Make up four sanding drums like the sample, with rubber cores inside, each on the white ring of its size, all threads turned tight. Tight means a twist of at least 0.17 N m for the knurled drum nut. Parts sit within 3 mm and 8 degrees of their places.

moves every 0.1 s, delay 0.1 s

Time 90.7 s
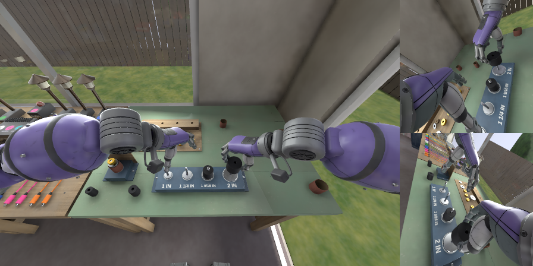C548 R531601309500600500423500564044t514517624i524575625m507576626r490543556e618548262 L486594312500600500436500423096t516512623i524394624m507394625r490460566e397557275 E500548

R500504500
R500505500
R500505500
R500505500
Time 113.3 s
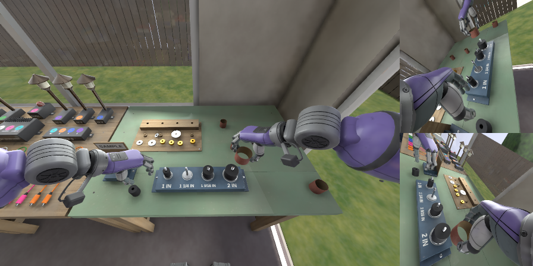C548 R536596313500600501428499569047t515517624i524578625m506579625r490542556e619544261 L448609299500600501423500436045t515483624i524423626m506423625r490460566e376535238 E500548

R486509490499495500500 L483515492
R494516496 L488513495
R498517499 L493510497
R500512500 L497507498
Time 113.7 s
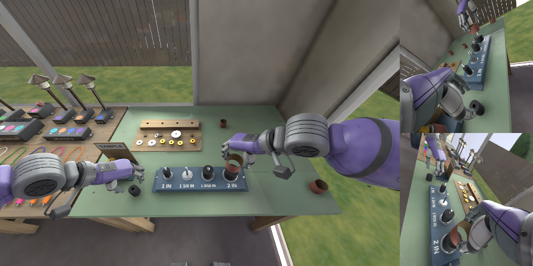C548 R531600310500600500424500564047t516517624i524579625m506578625r490543555e618546263 L442614296500600500423500436045t515483624i524423626m506423625r490460566e375534235 E500548

R500506500
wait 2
Rt500512498
hold
R502502500 L500502500
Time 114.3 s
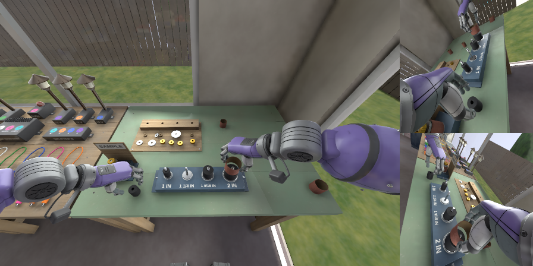C548 R531603310500600500424500565047t516517624i524579625m506578625r490543555e618548263 L441616295500600500423500436045t515483624i524423626m506423625r490460566e375534234 E500548

R503503500 L500503499499499500500
R502503500 L501504499
R500503500 L501505500500500500500
R500504499 L500506500
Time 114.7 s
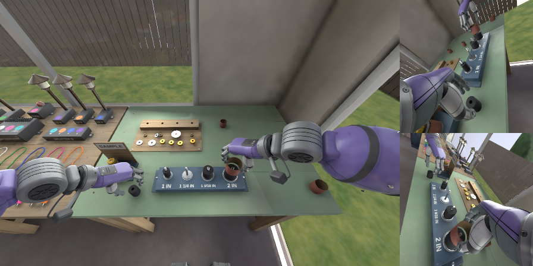C548 R532604310500600500424500565047t516517624i524579625m506578625r490543555e618548262 L441618295500600500424500436045t515483624i524423626m506423625r490460566e375535235 E500548

R500503499 L499506500
R500503500 L500506500
R500503500 L500506500
R500503500 L500506500
